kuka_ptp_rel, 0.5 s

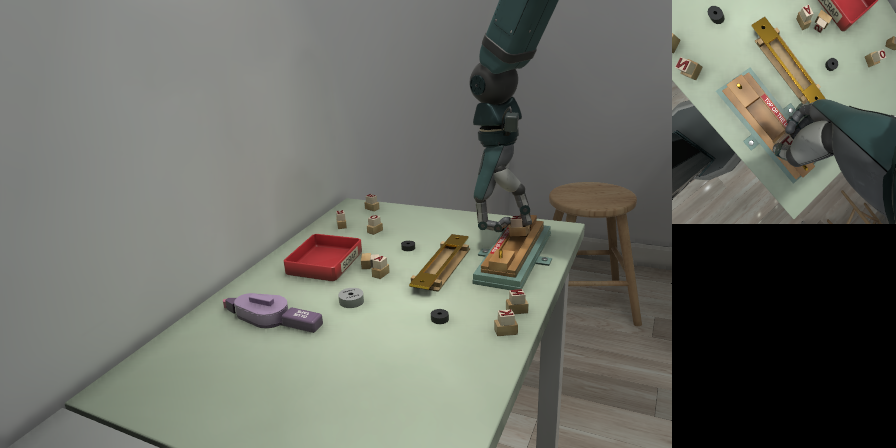R joints 39 37 114 36 -38, 347 -239 60, -68 7 -73, 74 4 -68, 10, tips 17 46 122, 23 71 98, 5 73 104. Torso joints 652. Base. Camera 313 731 473, 33 -86 -39, -94 -32 -10

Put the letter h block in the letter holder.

PTP_REL {A1 0.14, A2 0.55, A3 -0.80, A4 -0.51, A5 0.24}
GRIP(0.0)
